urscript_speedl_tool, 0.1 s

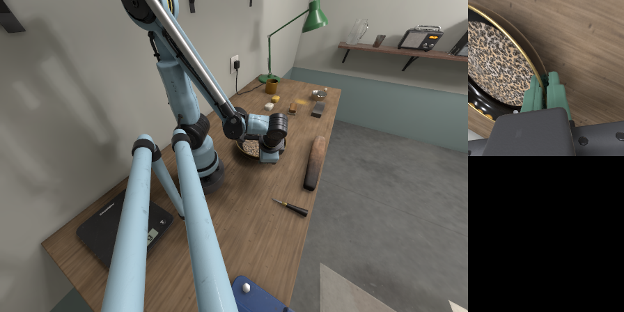R 105 416 387, 1 93 38, -2 38 -93, 9. Camera 468, 0 72 69, 100 0 0

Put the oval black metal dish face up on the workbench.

speedl(in_tool([0.004, 0.033, 0.070, 0.01, 0.01, 0.04]), a=5)
rq_move(254)
